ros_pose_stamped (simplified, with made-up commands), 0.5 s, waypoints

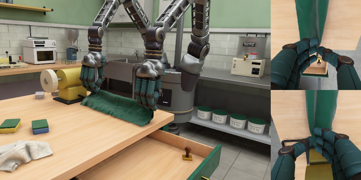R 698 -202 980, 7 0 -100, 100 0 7, 0, tips 0 -19 232, 37 2 233, 0 9 236, -37 6 233. L 707 247 975, 7 1 -100, -100 0 -7, 0, tips 0 19 231, 37 -2 233, 0 -8 235, -37 -6 233. Camera 1577 843 1308, -76 -60 -24, -63 78 4
right_pose: {position: {x: 0.6981, y: -0.2018, z: 0.9799}, orientation: {x: 0.706, y: 0.708, z: 0.024, w: 0.026}}
right_gripper: {position: 0.0000}
right_thumb: {thumb_x: 0.0000, thumb_y: -0.0187, thumb_z: 0.2316}
right_index: {index_x: 0.0368, index_y: 0.0016, index_z: 0.2329}
right_middle: {middle_x: 0.0000, middle_y: 0.0091, middle_z: 0.2357}
right_ring: {ring_x: -0.0368, ring_y: 0.0060, ring_z: 0.2330}
left_pose: {position: {x: 0.7070, y: 0.2474, z: 0.9747}, orientation: {x: -0.708, y: 0.705, z: -0.020, w: 0.028}}
left_gripper: {position: 0.0000}
left_thumb: {thumb_x: 0.0000, thumb_y: 0.0192, thumb_z: 0.2313}
left_index: {index_x: 0.0368, index_y: -0.0022, index_z: 0.2327}
left_middle: {middle_x: 0.0000, middle_y: -0.0084, middle_z: 0.2352}
left_ring: {ring_x: -0.0368, ring_y: -0.0058, ring_z: 0.2331}

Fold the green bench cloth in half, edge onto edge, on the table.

right_pose: {position: {x: 0.6287, y: -0.2021, z: 0.9320}, orientation: {x: 0.705, y: 0.706, z: 0.051, w: 0.048}}
right_gripper: {position: 0.0004}
right_thumb: {thumb_x: 0.0000, thumb_y: -0.0115, thumb_z: 0.2288}
right_index: {index_x: 0.0369, index_y: 0.0012, index_z: 0.2327}
right_middle: {middle_x: 0.0000, middle_y: 0.0011, middle_z: 0.2327}
right_ring: {ring_x: -0.0369, ring_y: 0.0060, ring_z: 0.2335}
left_pose: {position: {x: 0.6360, y: 0.2473, z: 0.9295}, orientation: {x: -0.707, y: 0.704, z: -0.046, w: 0.051}}
left_thumb: {thumb_x: 0.0000, thumb_y: 0.0126, thumb_z: 0.2287}
left_index: {index_x: 0.0369, index_y: -0.0019, index_z: 0.2324}
left_middle: {middle_x: 0.0000, middle_y: -0.0025, middle_z: 0.2328}
left_ring: {ring_x: -0.0369, ring_y: -0.0057, ring_z: 0.2331}
